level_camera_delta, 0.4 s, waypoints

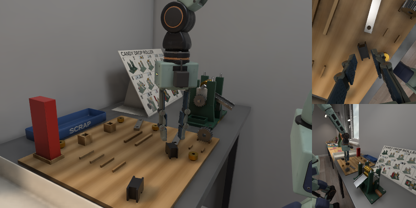R 51 231 544, 0 100 -1, 97 0 23, 37. Base. Camera 312, 1 28 96, 100 -3 0

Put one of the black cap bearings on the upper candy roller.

R500535502500499501500 B500500500
